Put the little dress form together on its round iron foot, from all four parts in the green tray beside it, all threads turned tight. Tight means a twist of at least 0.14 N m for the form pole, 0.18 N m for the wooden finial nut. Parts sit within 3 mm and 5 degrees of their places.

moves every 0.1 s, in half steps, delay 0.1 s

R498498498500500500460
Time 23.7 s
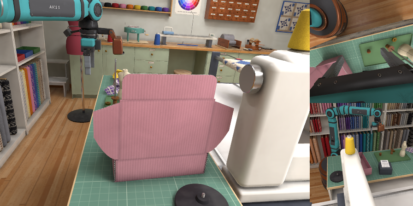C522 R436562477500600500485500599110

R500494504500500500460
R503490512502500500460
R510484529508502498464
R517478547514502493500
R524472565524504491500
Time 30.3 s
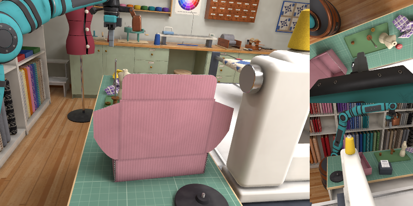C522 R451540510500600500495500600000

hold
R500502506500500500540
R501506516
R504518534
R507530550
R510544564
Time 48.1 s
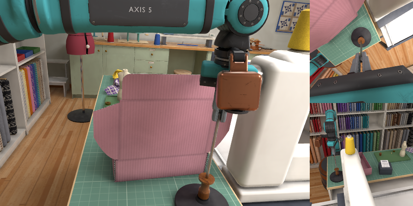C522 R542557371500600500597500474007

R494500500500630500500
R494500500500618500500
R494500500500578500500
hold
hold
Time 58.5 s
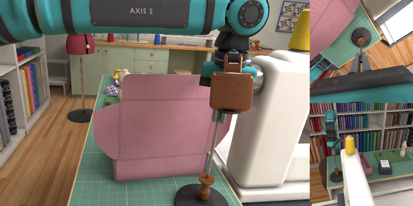C522 R542558371500600500593500464007

R496498500500630500500
R496498500500598500500
R496498500500554500500
hold
R496498500500504500500
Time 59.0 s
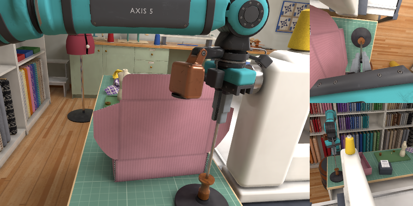C522 R542558371500600500545500411007

hold
hold
R498498500500500500500
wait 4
R498498500500500500500
hold
hold
hold
R498498500500500500512
hold
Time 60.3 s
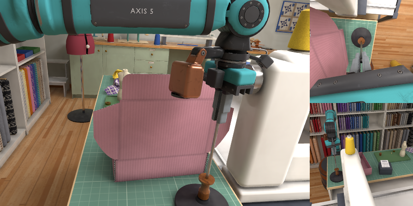C522 R542558371500600500544500410007

hold
hold
R498498500500484500500
R496498500500446500500
R496498500500408500500
R496496500500384500500
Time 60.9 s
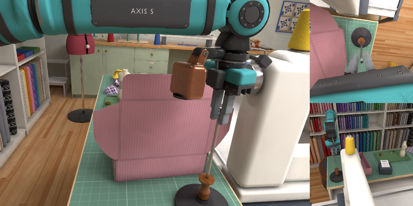C522 R542558371500600500554500416019

R498496500500374500500
R498498500500370498500
R498498500500370498500
R496498498500370498500
R498498500500370500500
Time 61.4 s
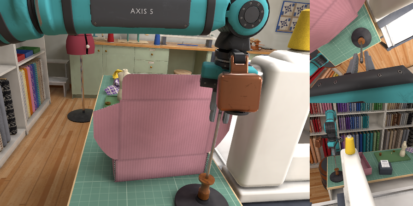C522 R542558371500600500600500494019

R498498500500370500500
R498498500500370500500
R498496498500370498500
R498496498500370498500
R498498500500374500500
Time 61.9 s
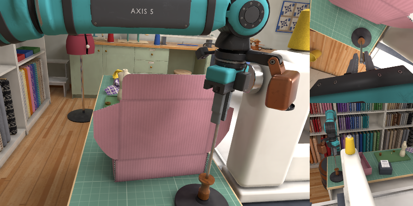C522 R542558371500600500558500581019

R498498500500410500500
R498498500500454500481
hold
hold
hold
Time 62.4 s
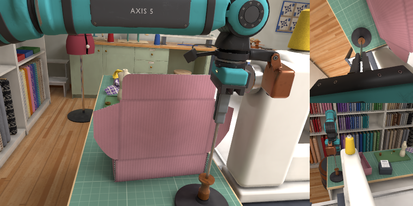C522 R542558371500600500502500600007

R498498500500504500500
R498498500500540500500
R498498500500584500500
R498498500500616500500
R496498500500628500500
R496498500500630500500
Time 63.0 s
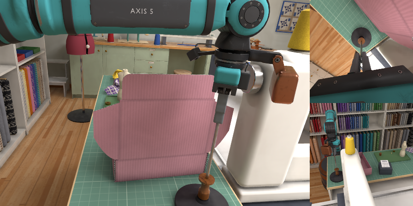C522 R542558371500600500541500591007

R498498500500630500500
R498498500500630500500
R498498500500630500500
R498498500500630500500
R498498500500630500500
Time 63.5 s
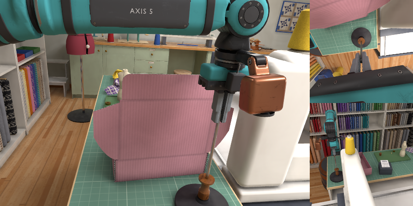C522 R542558371500600500599500514007

R496498500500630500500
R496498500500630500500
R496498500500630500500
R496498500500598500500
R496498500500556500500
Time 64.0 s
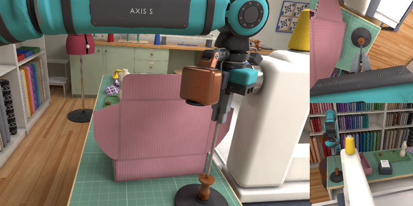C522 R542558371500600500565500424007

hold
hold
hold
R498498500500500500500
hold
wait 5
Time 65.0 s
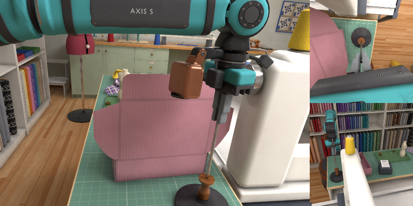C522 R542558371500600500544500410007

hold
hold
R498498500500500500512
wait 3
R498498500500484500500
R496498500500448500500
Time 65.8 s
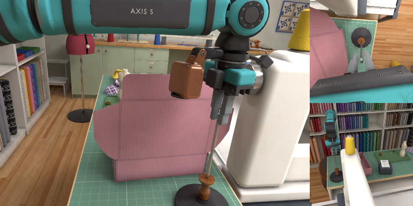C522 R542558371500600500544500410019

R496498500500412500500
R496496500500386500500
R498496500500376500500
R498498500500372500500
R498498500500370498500
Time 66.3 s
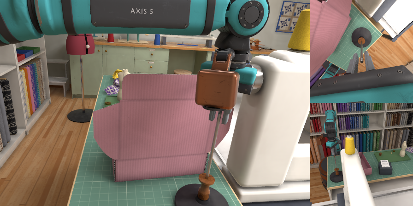C522 R542558371500600500593500463019

R498498500500370498500
R498496498500370498500
R498498498500370500500
R498498500500370500500
R498498500500370500500
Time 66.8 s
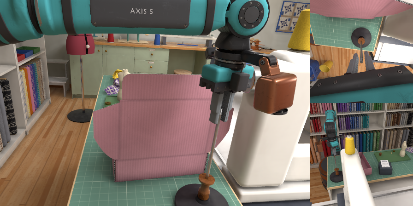C522 R542558371500600500581500559019

R498498500500370498500
R496498500500372498500
R496498500500406500500
R498496500500450500481
hold
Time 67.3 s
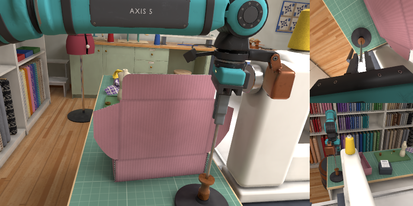C522 R542558371500600500505500600019

R498498498
hold
R498498500500502500500
R498498500500536500500
R498498500500580500500
R498498500500614500500
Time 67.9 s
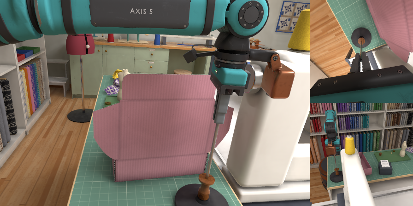C522 R542558371500600500507500600007

R498498500500626500500
R498498500500630500500
R498498500500630500500
R498498500500630500500
R498498500500630500500
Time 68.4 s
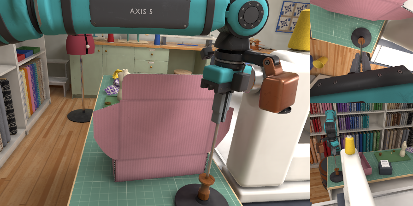C522 R542558371500600500585500553007

R498498500500632500500
R498498500500630500500
R496498500500630500500
R496498500500630500500
R496498498500630500500
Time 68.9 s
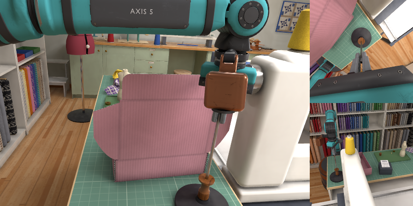C522 R542558371500600500590500457007

R496498500500602500500
R496498500500560500500
hold
hold
hold
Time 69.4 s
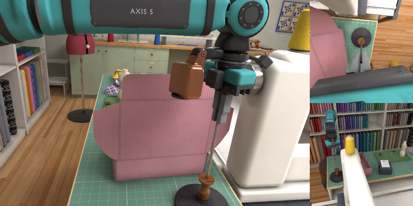C522 R542558371500600500544500410007

R498498500500500500500
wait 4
R498498500500500500500
hold
hold
hold
R498498500500500500512
hold
hold
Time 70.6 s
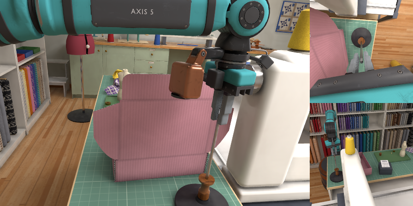C522 R542558371500600500544500410019

hold
R498498500500486500500
R496498500500450500500
R496496500500414500500
R496496500500390500500
R496496498500378500500
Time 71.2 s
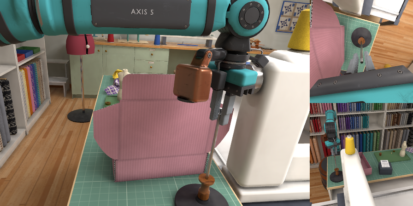C522 R542558371500600500565500424019

R496498498500372500500
R498498500500370498500
R498498500500370498500
R498498500500370498500
R498498500500370500500
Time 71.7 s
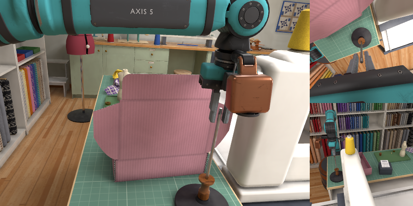C522 R542558371500600500599500510019

R498498500500370500500
R498498500500370500500
R498498500500370498500
R496498498500370498500
R498496498500402500500
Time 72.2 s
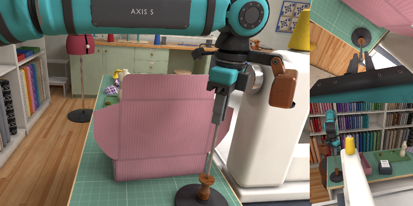C522 R542558371500600500544500590019

R498496498500446500481
hold
R498498500502496500500
hold
R498498500500502500500
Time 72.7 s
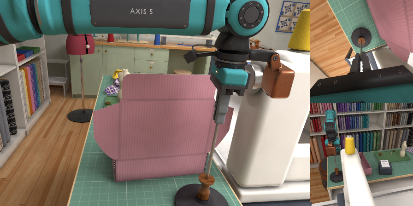C522 R542558371500600500502500600007

R496498500500532500500
R498498500500576500500
R498498500500612500500
R498498500500626500500
R496498500500630500500
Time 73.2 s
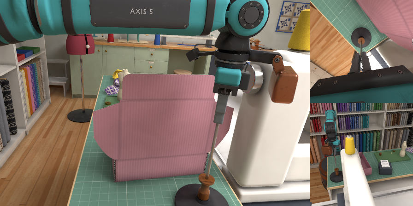C522 R542558371500600500538500593007

R498498500500630500500
R498498500500630500500
R498498500500630500500
R496498500500630500500
R498498500500630500500
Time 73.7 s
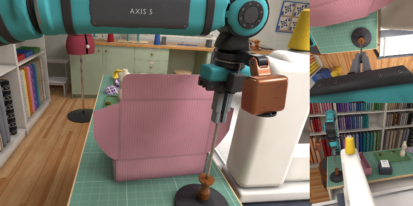C522 R542558371500600500598500518007

R496498500500630500500
R496498500500630500500
R496498500500630500500
R496498500500606500500
R496498500500564500500
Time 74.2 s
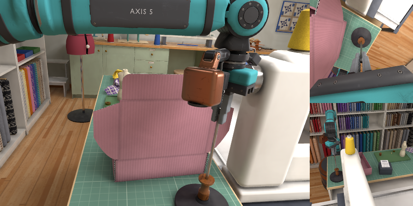C522 R542558371500600500568500427007

hold
R496498500500506500500
hold
hold
R498498500
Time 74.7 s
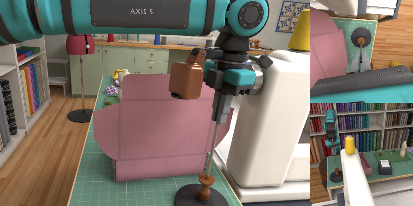C522 R542558371500600500544500410007

hold
hold
hold
R498498500500500500500
hold
hold
hold
R498498500500500500512
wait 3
R498498500500490500500
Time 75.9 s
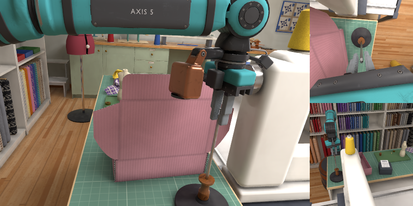C522 R542558371500600500544500410019

R496498500500452500500
R496498500500412500500
R496498500500384500500
R498498500500374500500
R498498500500370500500
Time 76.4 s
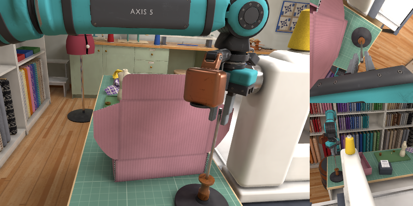C522 R542558371500600500584500445019

R498498500500370498500
R498496500500370498500
R498496500500370498500
R498498500500370500500
R498498498500370500500
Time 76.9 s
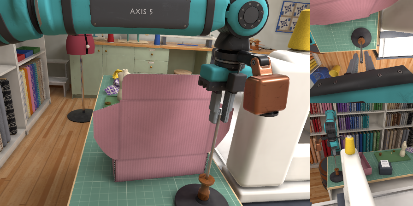C522 R542558371500600500591500541019

R498498498500370500500
R496496498500368498500
R496498500500372498500
R498498500500406500500
R498498500500450500481
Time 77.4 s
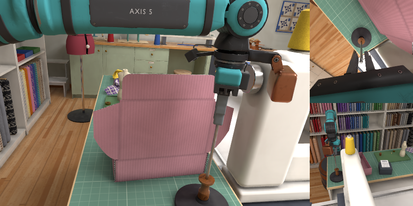C522 R542558371500600500515500599019

hold
hold
hold
R498496500500504500500
R498496500502536500500
R498498500502580500500
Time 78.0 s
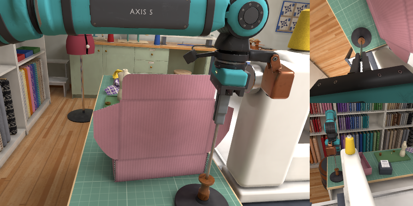C522 R542558371500600500503500600007

R498498500500614500500
R498498500500628500500
R498498500500630500500
R498498500500630500500
R498498500500630500500
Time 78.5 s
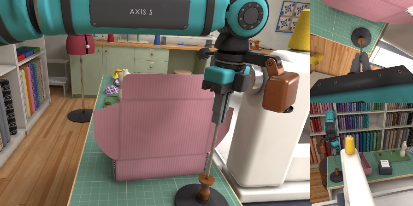C522 R542558371500600500579500561007

R498498500500630500500
R496498500500630500500
R496498500500630500500
R496498500500630500500
R496498500500630500500
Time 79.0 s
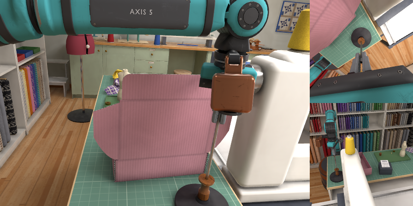C522 R542559371500600500594500466007

R496498500500630500500
R496498500500602500500
R496498500500560500500
hold
hold
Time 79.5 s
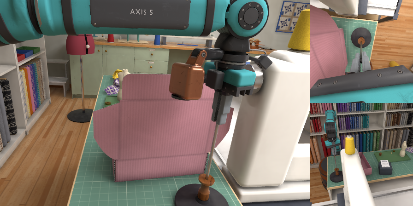C522 R542559371500600500545500411007

hold
R498498500500500500500
hold
hold
hold
hold
R498498500500500500512
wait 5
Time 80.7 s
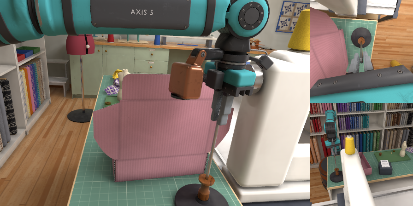C522 R542559371500600500544500410019

R496498500500480500500
R496496500500440500500
R496496500500404500500
R498496500500382500500
R498498500500374500500
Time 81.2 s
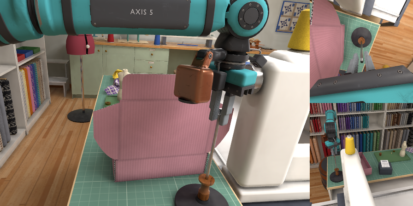C522 R542558371500600500568500427019

R498498500500372500500
R498498500500370498500
R498498500500370498500
R498498500500370498500
R498498500500370500500
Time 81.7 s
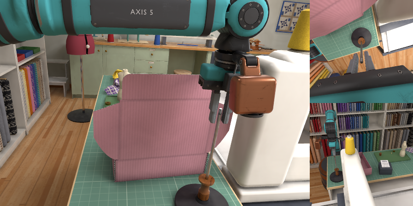C522 R542559371500600500599500516019

R498498498500370500500
R498498498500370500500
R496498498500370500500
R496496500500376500500
R498496500502414500500
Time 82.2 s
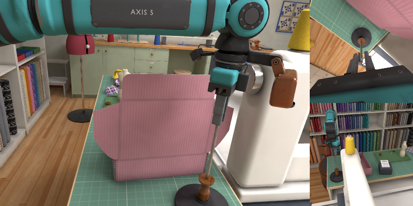C522 R542559371500600500539500592019

R498496500502456498481
hold
hold
R498498502500502500500
R498498500500510500500
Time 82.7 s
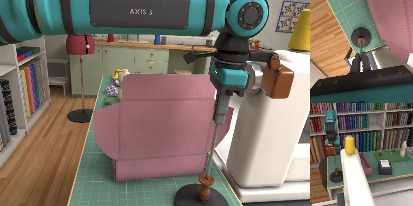C522 R542558371500600500501500600007

R498498500500546500500
R498498500500588500500
R498498500500618500500
R498498500500628500500
R498498500500630500500
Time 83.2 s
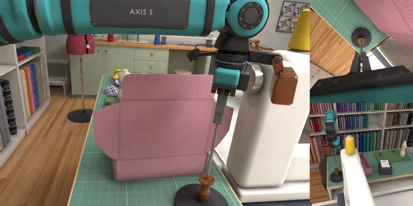C522 R542558371500600500543500590007

R498498500500630500500
R498498500500630500500
R498498500500630500500
R496498500500630500500
R496498500500630500500
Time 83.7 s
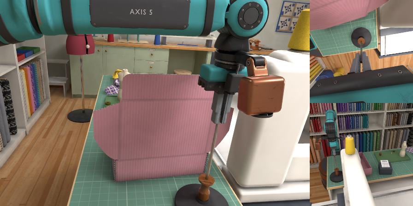C522 R542559371500600500599500512007

R496498500500630500500
R496498500500630500500
R496498500500628500500
R496498500500594500500
R496498500500550500500
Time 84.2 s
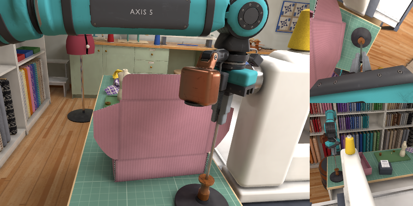C522 R542559371500600500563500423007

R496498500500516500500
hold
hold
R498498500500500500500
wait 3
R498498500500500500500
hold
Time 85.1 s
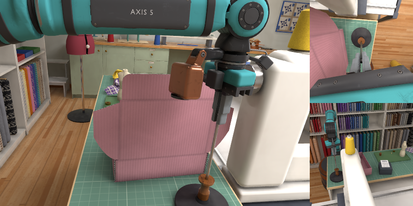C522 R542559371500600500544500410007

hold
hold
hold
R498498500500500500512
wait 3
R498498500500480500500
R496498500500442500500
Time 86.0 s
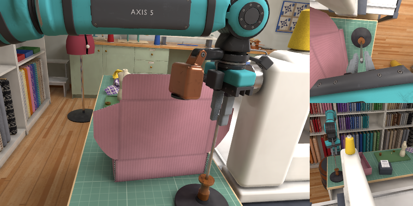C522 R542559371500600500544500410019

R496498500500406500500
R496498500500382500500
R498498500500374500500
R498498500500370498500
R498498500500370498500
